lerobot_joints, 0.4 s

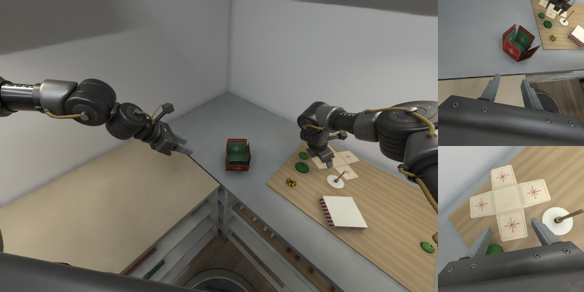R joints 90 17 -125 61 -75 -16 27, 665 -381 846, 21 -55 -81, -93 -36 0, 84. L joints 109 52 -116 128 -37 -11 -72, 506 184 999, 38 -52 -77, -80 -60 0, 44. Torso joints 726. Base. Camera 129 12 1422, 68 10 -73, 14 -99 0
{"right_j1.pos": 89.9, "right_j2.pos": 16.7, "right_j3.pos": -124.5, "right_j4.pos": 60.6, "right_j5.pos": -75.1, "right_j6.pos": -16.1, "right_j7.pos": 27.1, "right_grip.pos": 76, "left_j1.pos": 108.8, "left_j2.pos": 52.0, "left_j3.pos": -115.7, "left_j4.pos": 128.0, "left_j5.pos": -36.7, "left_j6.pos": -10.9, "left_j7.pos": -72.3, "left_grip.pos": 40, "t1.pos": 725.5, "forward.pos": 0.0, "left.pos": 0.0, "turn_left.pos": 0.0}

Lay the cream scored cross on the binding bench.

{"right_j1.pos": 87.0, "right_j2.pos": 15.7, "right_j3.pos": -125.2, "right_j4.pos": 57.0, "right_j5.pos": -72.4, "right_j6.pos": -16.6, "right_j7.pos": 25.6, "right_grip.pos": 76, "left_j1.pos": 108.8, "left_j2.pos": 52.0, "left_j3.pos": -115.7, "left_j4.pos": 128.0, "left_j5.pos": -36.7, "left_j6.pos": -10.8, "left_j7.pos": -72.4, "left_grip.pos": 40, "t1.pos": 725.6, "forward.pos": 0.0, "left.pos": 0.0, "turn_left.pos": 0.0}
